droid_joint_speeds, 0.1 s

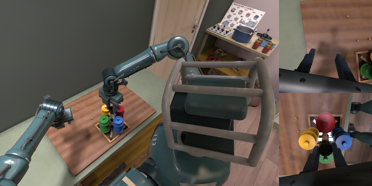R joints 130 6 -127 93 -45 64 139, 432 -6 191, -1 1 -100, -98 -22 1, 30. L joints 109 49 -109 102 90 -66 -147, 532 212 166, 33 -12 -94, -35 -94 -1, 50. Torso joints 432. Base. Camera 5 315 849, 44 -55 -71, -71 -70 9

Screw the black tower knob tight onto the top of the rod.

[0.25, -0.18, -0.34, 0.03, 0.44, -0.26, 1.68, 0.79, 0.00, -0.01, 0.00, -0.01, 0.00, 0.00, 0.00, 0.55, 0.000, 0.000, 0.000, 0.00]
